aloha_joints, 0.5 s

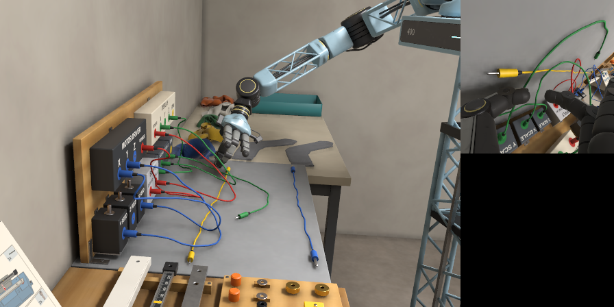R joints 87 106 61 90 -56 39 -116, 635 -270 44, 40 59 -70, -19 81 56, 23, tips 0 -24 158, 30 123 159, 0 22 160, -30 123 159. Torso joints 838. Base. Camera 880 1143 529, -18 -94 -30, -98 18 4
[1.525, 1.848, 1.073, 1.577, -0.986, 0.680, -2.033, 0.15, 0.000, -0.024, 0.158, 0.030, 0.123, 0.159, 0.000, 0.022, 0.160, -0.030, 0.123, 0.159, 0.838, 0.000, 0.000, 0.000]

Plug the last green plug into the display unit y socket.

[1.586, 1.845, 1.016, 1.657, -1.014, 0.645, -2.044, 0.15, 0.000, -0.024, 0.158, 0.030, 0.125, 0.157, 0.000, 0.022, 0.161, -0.030, 0.126, 0.156, 0.839, 0.000, 0.000, 0.000]
